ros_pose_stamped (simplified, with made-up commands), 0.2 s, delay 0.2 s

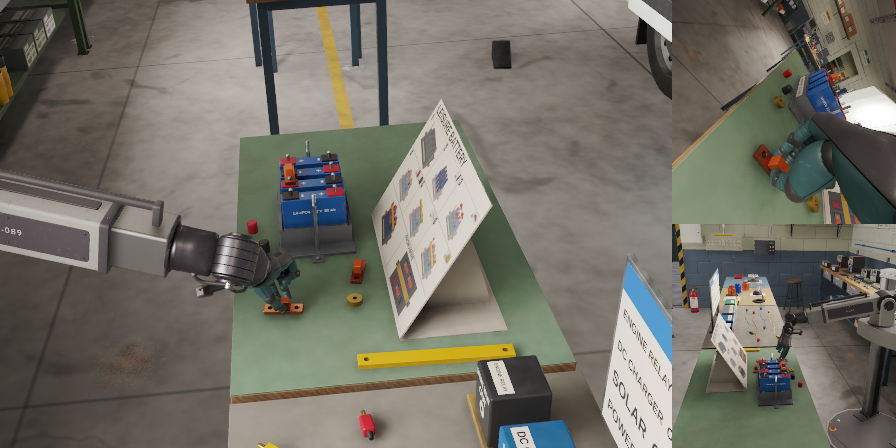R 596 -211 27, 32 -8 -94, 46 88 8, 10, tips 15 34 122, 24 60 122, 5 59 123, -9 30 73, -17 31 63. Base. Camera 160 -1337 949, 38 76 -54, 88 -47 -5
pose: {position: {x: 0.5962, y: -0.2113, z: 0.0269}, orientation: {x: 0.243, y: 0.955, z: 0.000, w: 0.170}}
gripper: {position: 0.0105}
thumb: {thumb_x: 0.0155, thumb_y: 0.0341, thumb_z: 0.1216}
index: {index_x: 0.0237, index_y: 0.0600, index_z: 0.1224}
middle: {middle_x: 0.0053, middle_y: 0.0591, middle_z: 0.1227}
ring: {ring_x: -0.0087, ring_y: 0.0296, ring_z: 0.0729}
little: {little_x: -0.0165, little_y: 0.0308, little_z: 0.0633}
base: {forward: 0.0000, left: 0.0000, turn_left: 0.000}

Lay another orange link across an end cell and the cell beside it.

pose: {position: {x: 0.6126, y: -0.1926, z: 0.0741}, orientation: {x: 0.325, y: 0.932, z: -0.009, w: 0.159}}
gripper: {position: 0.0000}
thumb: {thumb_x: 0.0185, thumb_y: 0.0582, thumb_z: 0.1111}
index: {index_x: 0.0219, index_y: 0.0491, index_z: 0.1194}
middle: {middle_x: 0.0054, middle_y: 0.0467, middle_z: 0.1171}
ring: {ring_x: -0.0086, ring_y: 0.0280, ring_z: 0.0669}
little: {little_x: -0.0155, little_y: 0.0298, little_z: 0.0593}
base: {forward: -0.0001, left: 0.0002, turn_left: 0.000}
